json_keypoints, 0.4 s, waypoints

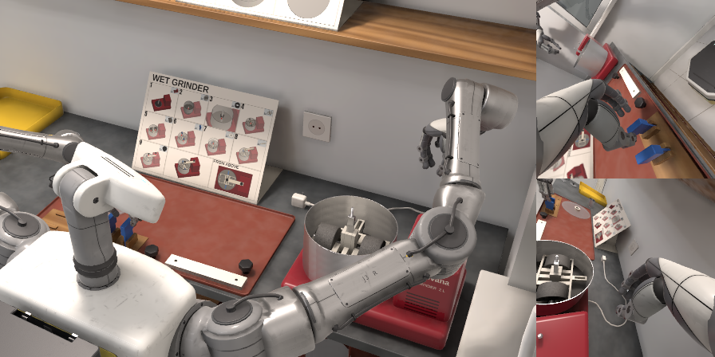R 775 -353 320, 0 0 -100, 53 85 0, 20, tips 16 33 134, 26 69 135, 7 69 135, -11 43 72. L 497 335 107, 24 2 -97, -8 100 0, 41, tips 14 -22 134, 26 -79 135, 7 -79 135, -11 -43 71. Base. Camera -511 -596 1197, 72 37 -59, 46 -89 1
{"right": {"points": [775.1, -353.1, 439.7, 764.8, -370.1, 319.7, 785.7, -336.5, 319.7], "thumb": [15.6, 32.8, 134.2], "index": [25.6, 68.5, 135.3], "middle": [7.2, 68.7, 135.2], "ring": [-11.0, 43.3, 71.6]}, "left": {"points": [468.9, 333.4, 223.9, 495.0, 365.8, 107.3, 499.6, 305.1, 107.3], "thumb": [13.9, -22.1, 133.8], "index": [25.5, -79.2, 135.4], "middle": [7.0, -79.2, 135.1], "ring": [-10.8, -43.5, 71.3]}, "base": [0.0, 0.0, 0.000]}

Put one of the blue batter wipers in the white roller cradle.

{"right": {"points": [775.6, -353.0, 439.5, 765.2, -370.0, 319.5, 786.2, -336.3, 319.4], "thumb": [16.2, 32.8, 134.3], "index": [25.6, 69.3, 135.3], "middle": [7.1, 69.1, 135.2]}, "left": {"points": [470.3, 332.8, 197.3, 497.2, 359.6, 80.9, 500.9, 311.7, 80.6], "thumb": [14.7, -27.5, 133.8], "index": [25.5, -70.9, 135.4], "middle": [7.0, -70.8, 135.1], "ring": [-11.0, -43.5, 71.9]}}
